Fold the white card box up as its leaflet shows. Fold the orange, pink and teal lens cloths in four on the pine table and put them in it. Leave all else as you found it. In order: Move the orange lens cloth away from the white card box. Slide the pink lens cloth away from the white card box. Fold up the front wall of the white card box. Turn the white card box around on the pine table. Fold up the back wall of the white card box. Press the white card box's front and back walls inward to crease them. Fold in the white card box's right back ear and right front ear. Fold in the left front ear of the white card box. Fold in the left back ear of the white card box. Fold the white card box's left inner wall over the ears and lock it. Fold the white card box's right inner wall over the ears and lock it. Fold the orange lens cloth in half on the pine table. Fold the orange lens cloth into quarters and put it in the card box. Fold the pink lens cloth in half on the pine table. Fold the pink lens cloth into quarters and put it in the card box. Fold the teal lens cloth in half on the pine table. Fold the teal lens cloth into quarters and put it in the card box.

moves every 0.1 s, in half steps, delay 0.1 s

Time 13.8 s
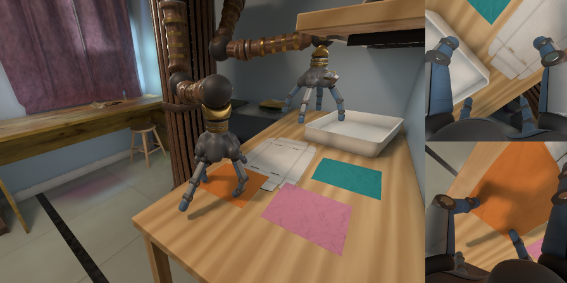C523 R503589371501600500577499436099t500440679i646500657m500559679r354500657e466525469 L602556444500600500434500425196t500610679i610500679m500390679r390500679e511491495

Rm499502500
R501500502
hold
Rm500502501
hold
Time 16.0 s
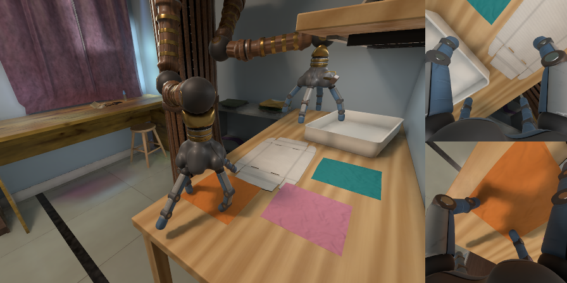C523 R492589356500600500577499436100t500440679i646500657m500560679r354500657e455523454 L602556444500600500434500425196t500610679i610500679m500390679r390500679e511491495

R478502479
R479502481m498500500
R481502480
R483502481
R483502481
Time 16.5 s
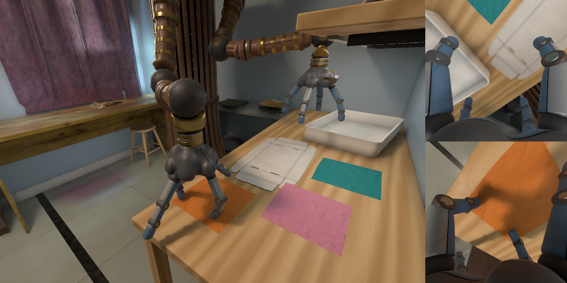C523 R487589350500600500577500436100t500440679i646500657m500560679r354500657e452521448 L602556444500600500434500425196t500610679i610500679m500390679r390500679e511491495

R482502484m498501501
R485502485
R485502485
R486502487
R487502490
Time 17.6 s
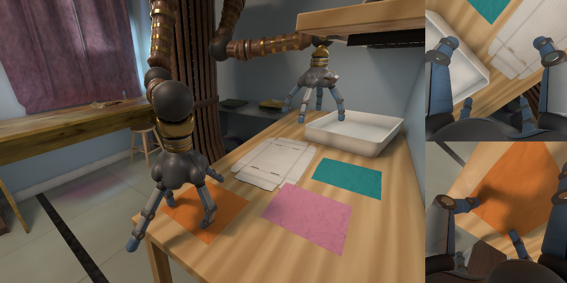C523 R481589343500600500577500436100t500440679i646500657m500559679r354500657e448519443 L602556444500600500434500425196t500610679i610500679m500390679r390500679e511491495

R505476502
R512470502t500500499m500500499
R520476500m501499499
R532484499
R544490496
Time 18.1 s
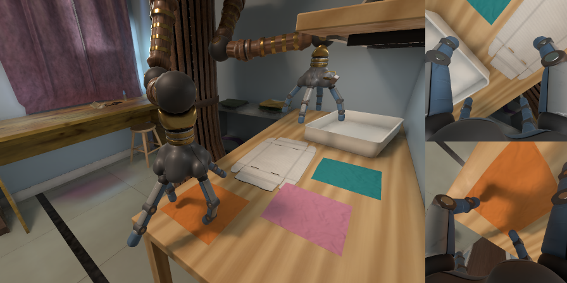C523 R485584343500600500577500436101t500440679i646500657m499560679r354500657e449518441 L602556444500600500434500425196t500610679i610500679m500390679r390500679e511491495

R556492493
R568492490
R578492490
R585494490
R585494490
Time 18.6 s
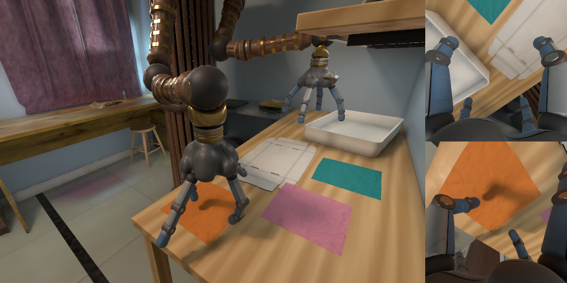C523 R503583340500600500577500436101t500440679i646500657m500560679r354500657e454514430 L602556444500600500434500425196t500610679i610500679m500390679r390500679e511491495

R584496492e527474447
R580498494
R582498493
R582498493
R580500494
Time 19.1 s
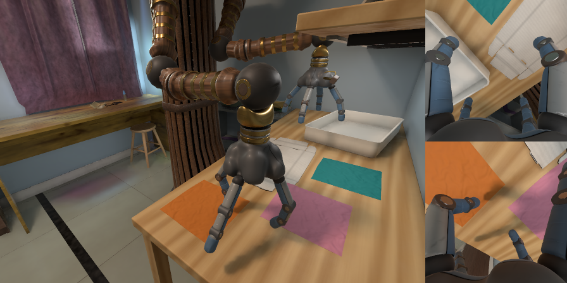C523 R526583336500600500577501436101t500440679i646500657m500560679r354500657e463507418 L602556444500600500434500425196t500610679i610500679m500390679r390500679e511491495

R574502494
R564504496
R553504497
R542506497
R530512498
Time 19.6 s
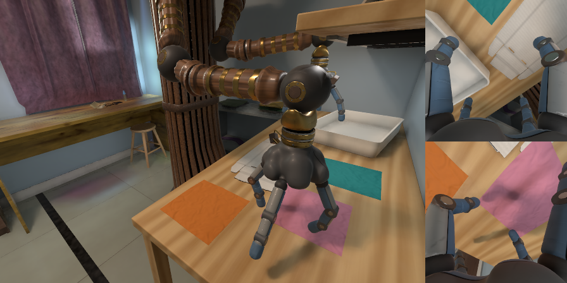C523 R544584334500600500577500436101t500440679i646500657m500560679r354500657e474501410 L602556444500600500434500425196t500610679i610500679m500390679r390500679e511491495

R521522498
R513524501500500500500
hold
hold
R497500503
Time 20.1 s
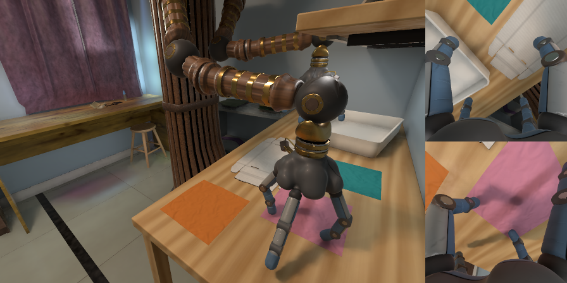C523 R548589333500600500577501436100t500440679i646500657m500559679r354500657e478499409 L602556444500600500434500425196t500610679i610500679m500390679r390500679e511491495

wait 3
R500500504
hold
hold
R499502503
hold
R500500504
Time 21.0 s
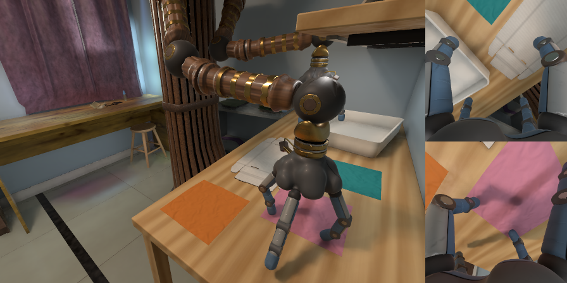C523 R548589333500600500577500436100t500440679i646500657m500559678r354500657e478500409 L602556444500600500434500425196t500610679i610500679m500390679r390500679e511491495

R496500502t500501500
R492500497m501501501
R490500491m500501501
R487500490
R486500487
R483500486m498501501
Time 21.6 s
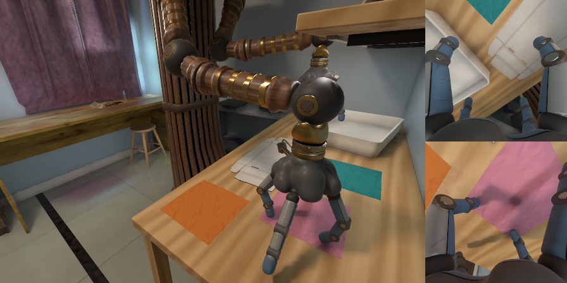C523 R546589330501600500577500436099t500440679i646500657m502559679r354500657e478499408 L602556444500600500434500425196t500610679i610500679m500390679r390500679e511491495

R482500484m497501501
R479500483
R479500481
R479500481m497501500
R478500479
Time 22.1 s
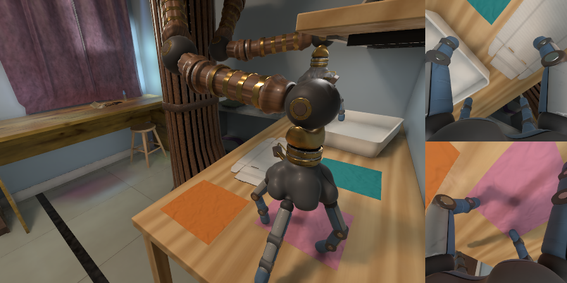C523 R541589325501600500577500436099t500440679i646500657m501559679r354500657e477497405 L602556444500600500434500425196t500610679i610500679m500390679r390500679e511491495

R477500477m497502500
R478500479
R478500479
R478500479m498501501
R478500479
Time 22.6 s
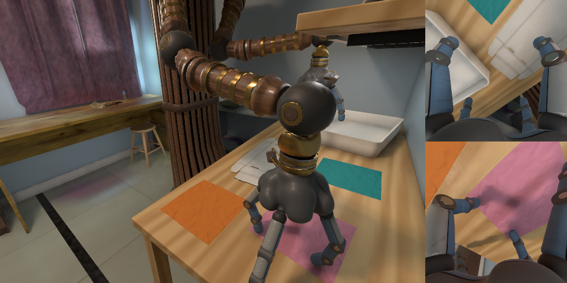C523 R536589318500600500577500436100t500441679i646500657m500560678r354500657e477493402 L602556444500600500434500425196t500610679i610500679m500390679r390500679e511491495

R479500481
R479502481
R479502483
R480500485
R480500485
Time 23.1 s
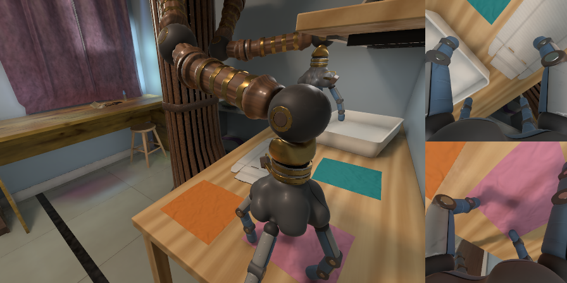C523 R531589312501600500577499436100t500441679i646500657m500560679r354500657e477490399 L602556444500600500434500425196t500610679i610500679m500390679r390500679e511491495

R483502486
R484500489m499501501
R485500491
R489500494
hold
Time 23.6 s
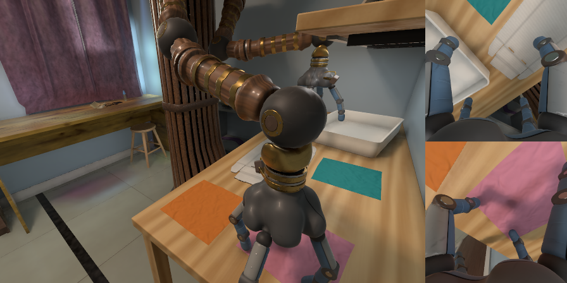C523 R527589308501600500577499436100t500441679i646500657m500560679r354500657e478487396 L602556444500600500434500425196t500610679i610500679m500390679r390500679e511491495

hold
hold
R497482508501500502500t500505500m499495500
R497468512t500510500m500489500
R495466519t500512500m501487499
R494472527t500512497m501487496
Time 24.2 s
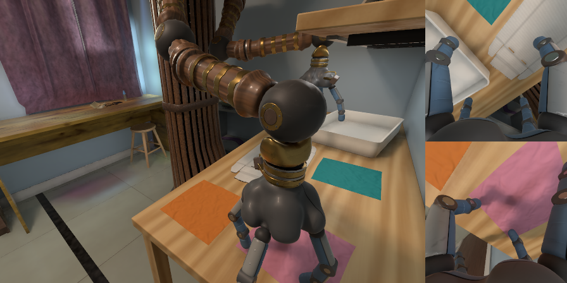C523 R527585310500600500577500436087t500448679i646500657m500554679r354500657e474490398 L602556443500600500434500425196t500610679i610500679m500390679r390500679e511491495

R491478539t500512491m500487490
R491480550t500511488m500490489
R488482562t500511488m500489488
R485484572t500509495i498500501m500492496r502500501
R483488581t500497502i499500500m500499498r501500500
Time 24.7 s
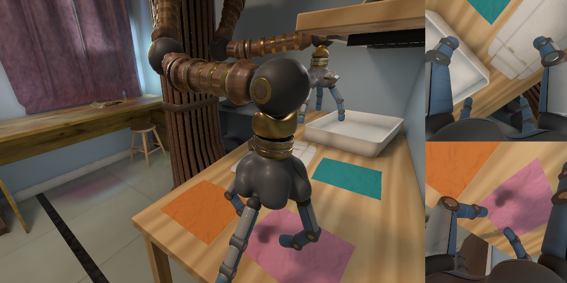C523 R524580322500600500577500436049t500466665i646500657m500535666r354500657e465502411 L602556444500600500434500425196t500610679i610500679m500390679r390500679e511491495

R485490587t500498500m500498498
R487492586t500498497
R488496584t500503496e484534559
R491498580t500504497m500495496
R494500577t500509495i498500502m500487492r502500502
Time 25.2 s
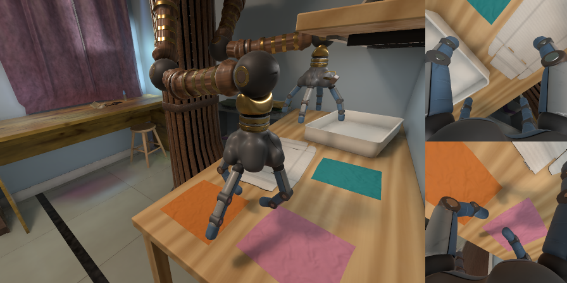C523 R521578344500600499577499436046t500467663i645500657m500532663r355500657e459515431 L602556444500600500434500425196t500610679i610500679m500390679r390500679e511490495

R497500573501498502500t500500501i501500500m500499500r499500500
R496500571t500501500i499500501m500496499r501500501
R499498568t500496502i501500500m500508504r499500500
R500498565
R500500561
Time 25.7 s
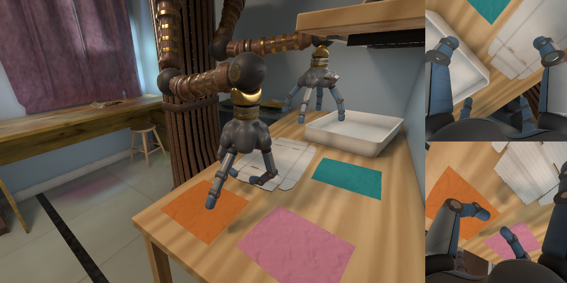C523 R521578363500600499578500437039t500469662i646500658m500528661r354500658e462522450 L602556444500600500434500425196t500610679i610500679m500390679r390500679e511490495

R502500556m500502501
R501498548501498502500
R501498539
R502500525
hold
